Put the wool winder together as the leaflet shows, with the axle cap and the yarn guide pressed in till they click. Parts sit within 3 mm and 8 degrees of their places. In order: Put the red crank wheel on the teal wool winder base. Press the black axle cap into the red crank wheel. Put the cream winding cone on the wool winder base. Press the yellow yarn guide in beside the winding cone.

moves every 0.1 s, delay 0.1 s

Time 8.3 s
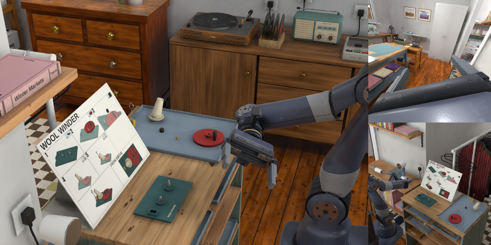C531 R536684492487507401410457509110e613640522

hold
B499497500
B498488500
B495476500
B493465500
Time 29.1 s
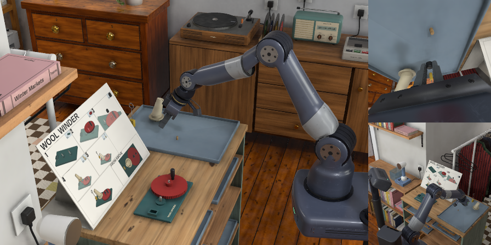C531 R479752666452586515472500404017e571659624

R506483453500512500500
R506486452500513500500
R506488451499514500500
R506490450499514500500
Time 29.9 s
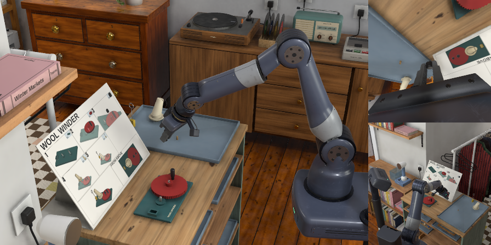C531 R483742623461586532437500422017e579649600

R506498448499515500500
R506500448499514500500
R506502450500513500500
R506505454500512500500
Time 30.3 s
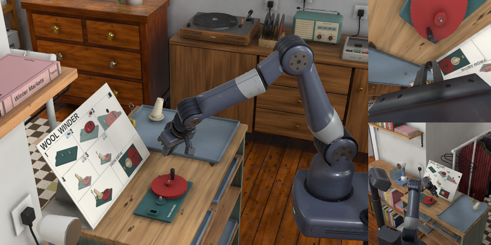C531 R485741600468586540422500438017e578650590

R505509460499510499500
R504511468499507499500
R503512478
R502513488500501501500
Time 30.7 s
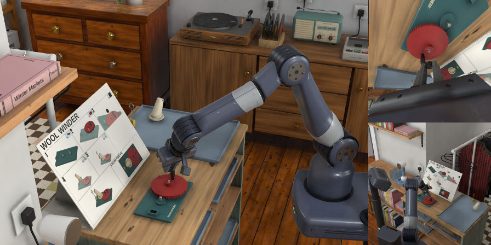C531 R486746583475587543414501449017e573654580

R501511495
hold
R501500501
hold
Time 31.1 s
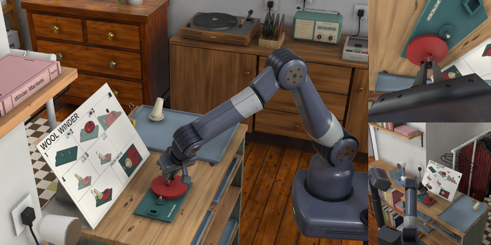C531 R486749581474586543414500449017e571655579

hold
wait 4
R500502501
R500504500500501501500
R500504500
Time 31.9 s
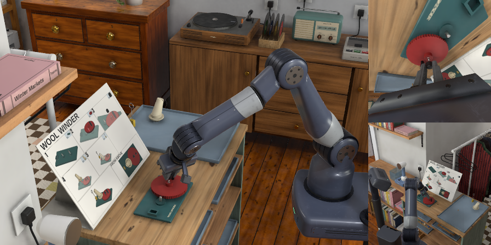C531 R486749581474586543414500449017e571655579

R501503500
R501503501
R501503501
R501504501
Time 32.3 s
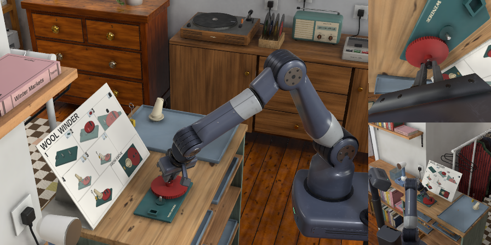C531 R486751581474586544414499450017e571656579

R501505501
hold
hold
hold
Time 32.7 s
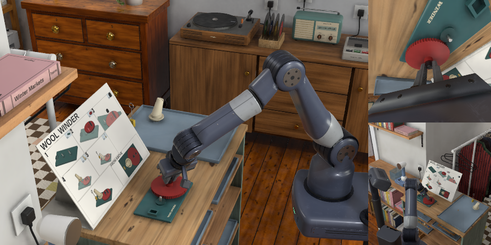C531 R486753581474586544414499450017e570656579

R501503501
R501505501
R501507501
R501507501
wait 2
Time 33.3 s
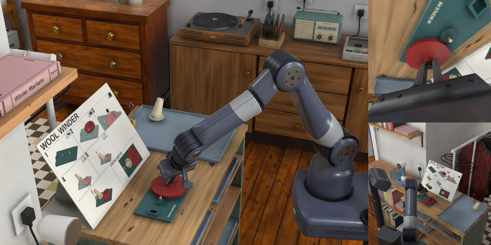C531 R486753581473585544414499450017e570657578

R501504501
R501501501
R501499501
R501498501
R501497501499500500500
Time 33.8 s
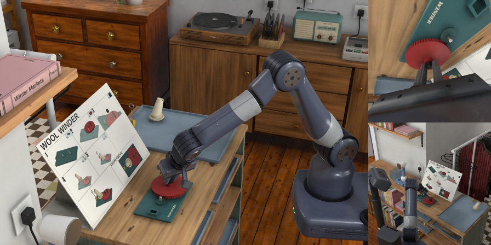C531 R486753581474586544414499450017e570657579

hold
hold
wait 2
R501497501500500500510
hold
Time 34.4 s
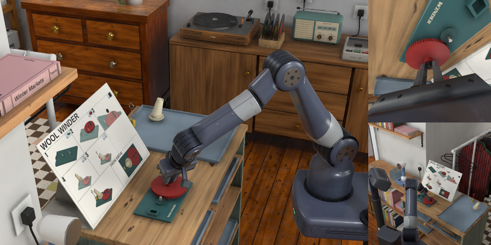C531 R486753581474586543414499450017e570656579

hold
hold
R502495499
R503486498
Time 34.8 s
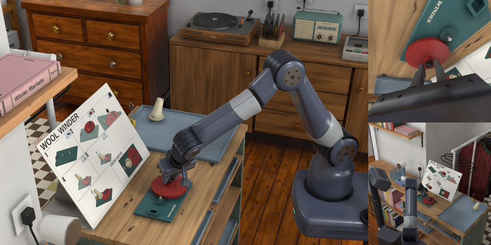C531 R486752581474586543414499450027e570656579

R503479505499500502500
R501476520496501504500
R498477534492503507500
R496480543487505512500
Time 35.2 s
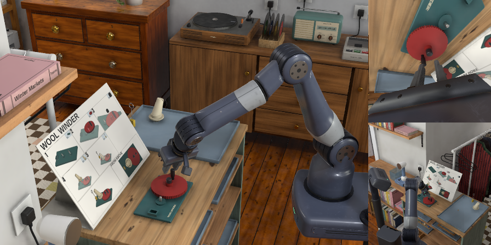C531 R487743586471587540413493451027e575653582

R495484548484507514500
R494486550484508513500
R493489550485509511500
R493490551486510508500
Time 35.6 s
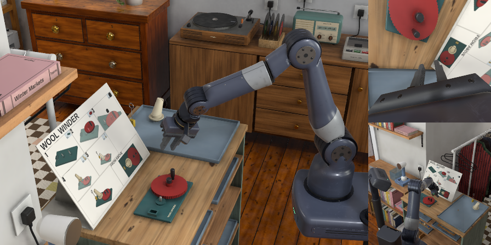C531 R484736610456587522412464468027e585646596

R493491552488511505500
R493492553491512503500
R493494553493513501500
R493494554495514498500
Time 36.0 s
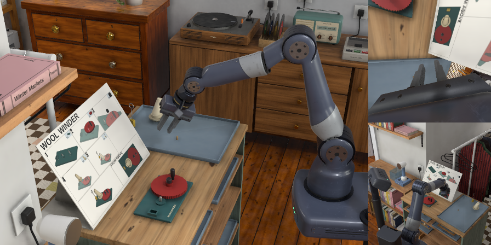C531 R481733630455588517411456487027e584647603

R493495555499515495500
R492497554502516493500
R492498555505517491500
R492499556508519489500
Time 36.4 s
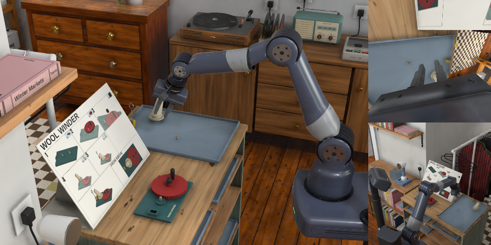C531 R478732654467591525407464509027e576652612

R493501556512519487500
R493503554515518486500
R494505548515515488500
R495507540512511491500
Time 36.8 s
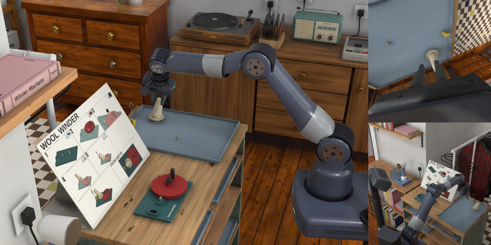C531 R475733678494589546407479530027e559667620

R497509532508507494500
R498511522
R500509513502501499500
R500504505502500500500
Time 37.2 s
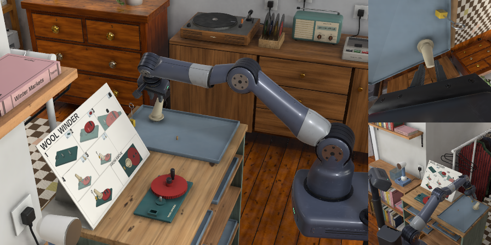C531 R473738691505584554408483536027e549682626

R500501500
hold
hold
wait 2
R502505502500500500534
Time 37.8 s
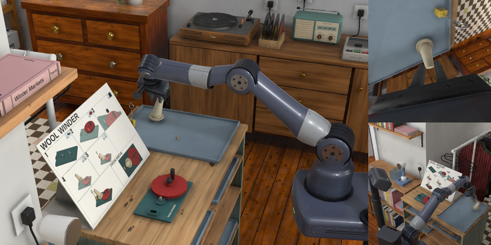C531 R473738691505583555408482536027e548683626

R502513505
R502519508
R502522508
R502520508
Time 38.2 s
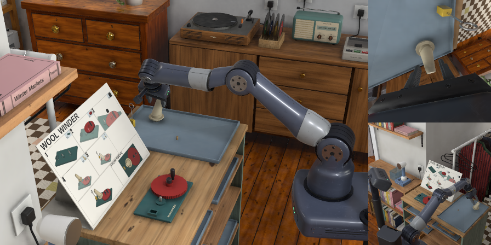C531 R474745694506583555408483536052e548685628

R502517507
R501513505
R501509503
R501504502
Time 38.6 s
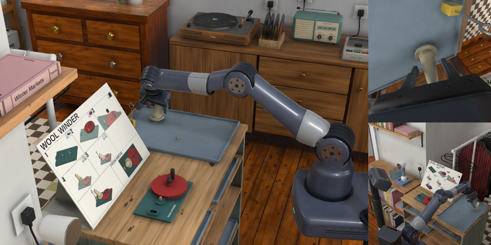C531 R474752697505584555408483536061e547688629

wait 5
R501499499
hold
R501499499
hold
hold
R501499500500500500460
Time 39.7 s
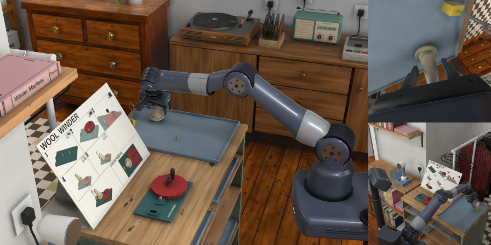C531 R474753697505583555408482536061e547688630

R501499500500500500460
R501499500500500500460
R501499500500500500460
R501500499500500500460
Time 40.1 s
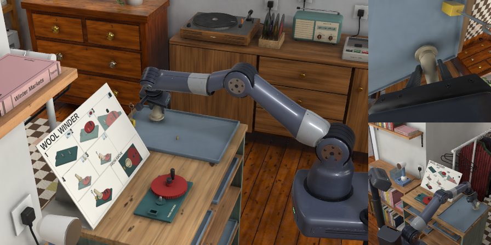C531 R474753697505583555408483536038e547688630

R501500499500500501490
R501500500500500500490
R501500500500500500490
R501495500
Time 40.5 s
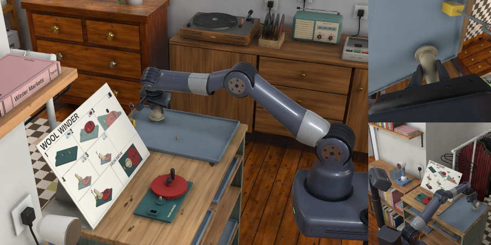C531 R474753697505583555408483536035e547688630

R501487500
R501478494500498500500
R502474483500496500500
R502476471500489500500
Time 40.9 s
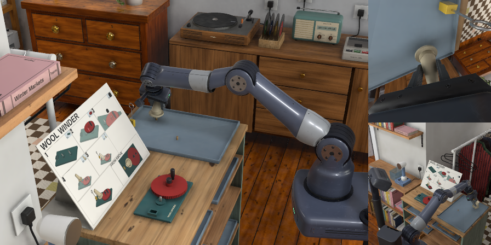C531 R474747695504584555408482534035e548686629

R502481463500480500500
R501486460500474500500
R501490463499471500500
R501493467499470500500
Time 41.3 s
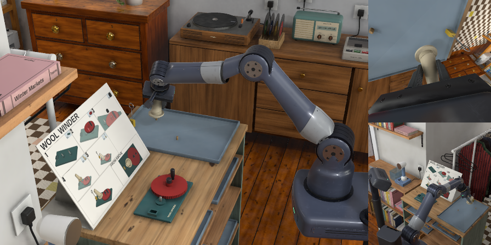C531 R474739679487583554402483503035e557669620

R500494468499470500500
R500494467500470500500
R500494467500470500500
R500495467499470500500
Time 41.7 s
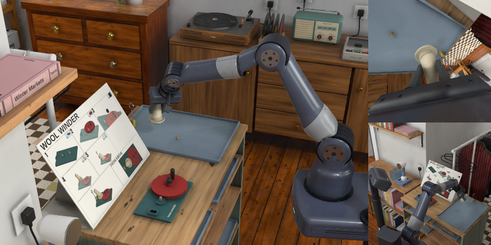C531 R474737665465583542410483459035e568658614

R500496467499470500500
R501496468500471500500
R501496468500472500500
R501497469499473500500
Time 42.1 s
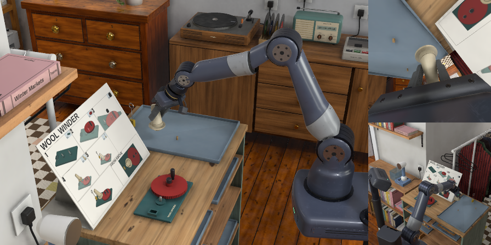C531 R473735650450584523437483425035e576652612

R501497468499472500500
R501498467499471500500
R501497466500471500500
R501498465500470500500
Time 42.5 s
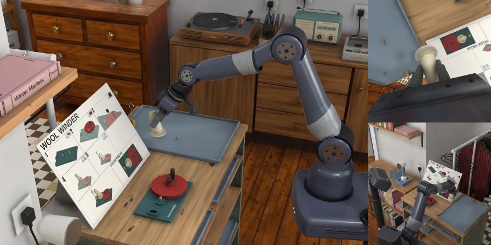C531 R473735636445584500473483405035e579650611

R502498464499470500500
R502499465499470500500
R503499465500470500500
R503499464500469500500
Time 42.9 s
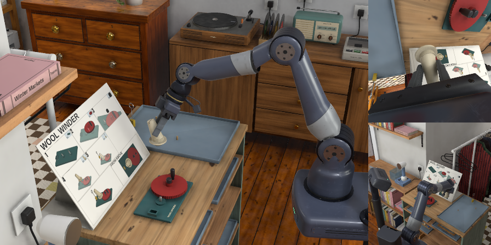C531 R474734620451584476517483403035e578651610

R503499464500470500500
R504500464499470499500
R505500464499470499500
R505500465500470500500
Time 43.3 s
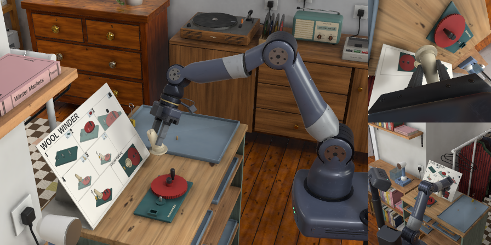C531 R475734602470584455563482424035e570655609

R505500465500470500500
R505501466499470500500
R505502466499470500500
R506502466500470500500
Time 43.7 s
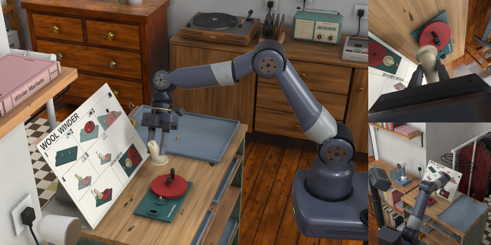C531 R476735589490584447587482455035e564660607

R506503465500470500500
R506504465499472500500
R506506464499475500500
R506508466500480500500
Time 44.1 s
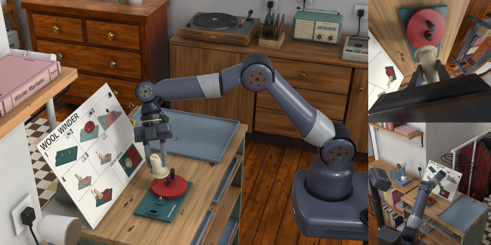C531 R478737573514584447598482497035e554668601

R505510470500487500500
R503511478499493500500
R502512487499497501500
R501509495500499501500
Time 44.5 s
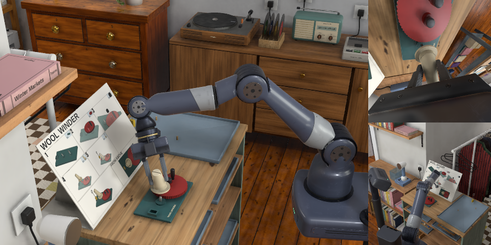C531 R480742561523584450597482515035e549674594

hold
hold
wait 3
R502499501
R502499502
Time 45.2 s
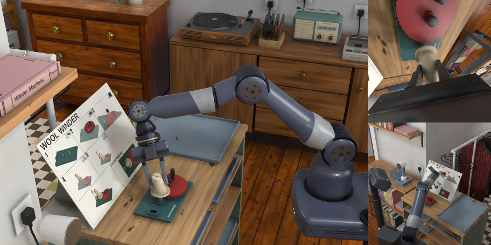C531 R480744561523584451597482515035e549674593

hold
hold
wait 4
R500502500
R500504501500501501500
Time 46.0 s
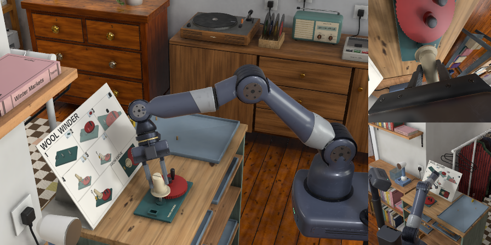C531 R480744561523584451597482515035e549674593

R501503501
R501501501
R501502500
R501503500
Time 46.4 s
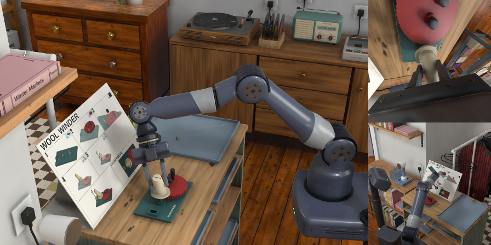C531 R480745561522584451598483514035e549674593

R501503500
R501504501
R501506501
R501507501
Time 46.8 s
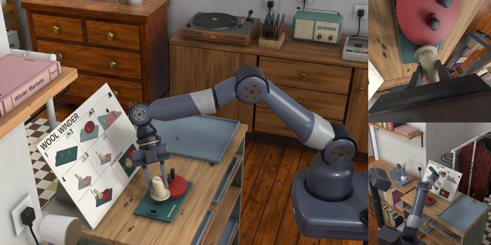C531 R480748561522584451597483514035e548675593

R501506501
R501503500
hold
hold
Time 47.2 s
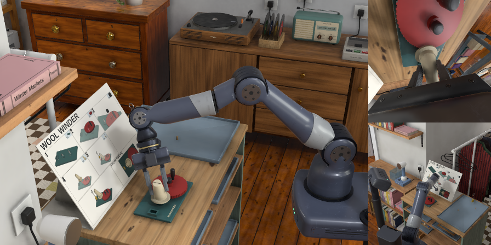C531 R480750561522584451597483514035e548675593

hold
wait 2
R501500501500500500510
R501500501500500500509
hold
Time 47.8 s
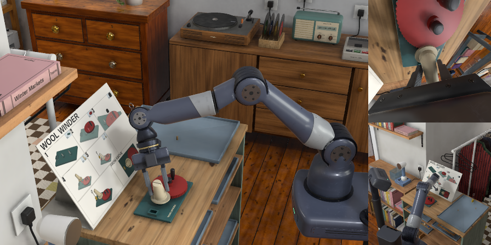C531 R480751561522584451597483514044e548675593

hold
R500494502
R499485505
R497478514501502501500
R494476526504505503500
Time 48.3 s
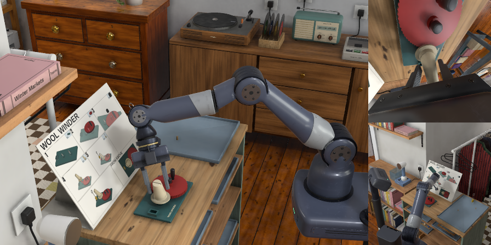C531 R479747562522584451598483514044e549674594

R493477536509511505500
R493482539513518507500
R493486539514523509500
R493489538514525511500
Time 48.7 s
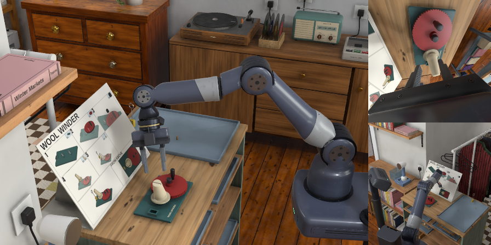C531 R476739576508591459599489496044e555667598

R494491538513527511500
R494491538510527511500
R493492540508527511500
R493492541507528511500
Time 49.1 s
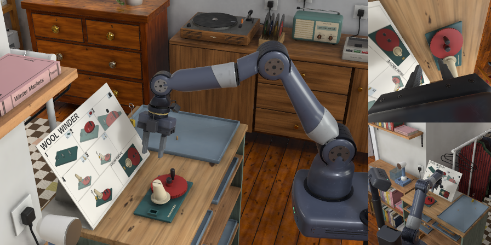C531 R473734592481596479590509457044e567657600

R493493541505529511500
R493493542502529512500
R493494544500528512500
R492494546499529511500
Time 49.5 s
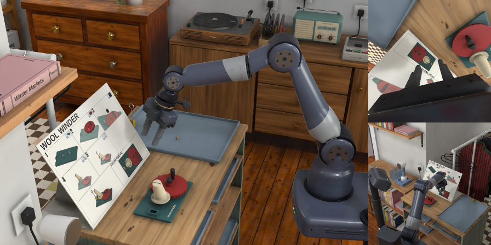C531 R470731611460592498561525425044e574652602

R492495546497529510500
R492497547495528510500
R491497548494528510500
R491497549493529509500
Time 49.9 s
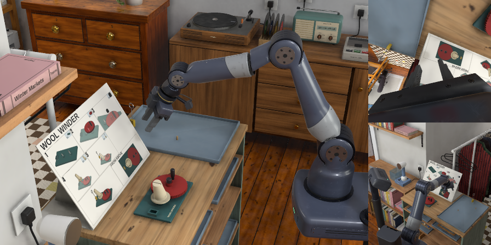C531 R466729631448584515519528406044e575652606

R491498549491529508500
R490500550490529506500
R490501549490527505500
R490503548490526504500
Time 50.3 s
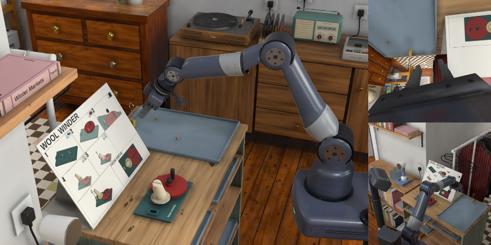C531 R462729653448581527473515405044e570656612

R491505544492522502500
R491508539495516501500
R492510530497510501500
R494511521498505500500
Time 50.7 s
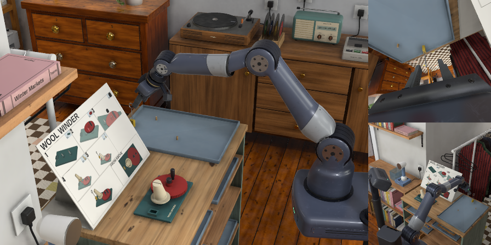C531 R457732672455583533443502418044e561666621

R496509512
hold
hold
R501499499
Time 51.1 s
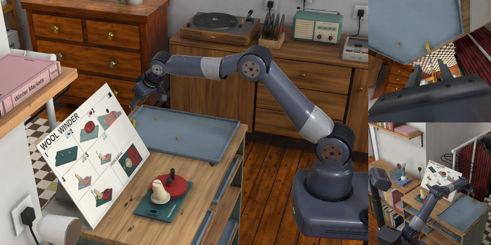C531 R455736679457584533440501420044e557671625

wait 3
R501499500
hold
R501499499
hold
hold
